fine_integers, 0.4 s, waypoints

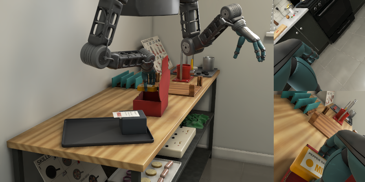R -90 91 120, -5 10 -99, -49 87 11, 49, tips 15 14 124, 21 77 125, 4 77 125, -13 78 122. L 428 168 330, 0 0 -100, -100 0 0, 96, tips 15 12 123, 21 -106 124, 4 -106 125, -13 -107 122. Base. Camera 1115 -1362 589, -64 73 -25, 75 66 1
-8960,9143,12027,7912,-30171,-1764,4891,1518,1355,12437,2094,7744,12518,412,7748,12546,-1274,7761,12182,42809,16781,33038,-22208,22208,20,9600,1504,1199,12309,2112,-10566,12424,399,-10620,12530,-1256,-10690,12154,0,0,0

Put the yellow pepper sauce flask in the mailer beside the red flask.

-8929,11009,11902,7534,-30284,-1802,3422,1538,3665,12033,2111,6481,12326,466,6967,12334,-1243,7436,12091,42816,16725,33030,-22209,22216,0,9600,1503,1199,12309,2112,-10566,12424,399,-10620,12530,-1256,-10690,12154,-4,24,1
